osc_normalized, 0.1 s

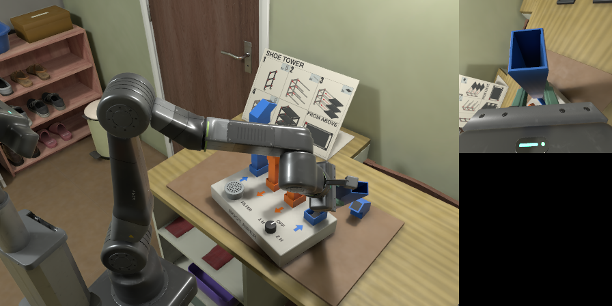R 385 -445 224, 65 -26 -72, -75 -36 -55, 30. Base. Camera -361 -626 956, 65 44 -62, 53 -85 -5

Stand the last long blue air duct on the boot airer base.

[0.035, 0.072, 0.035, -0.180, 0.079, 0.196, 1.00, 0.000, 0.000, 0.000]
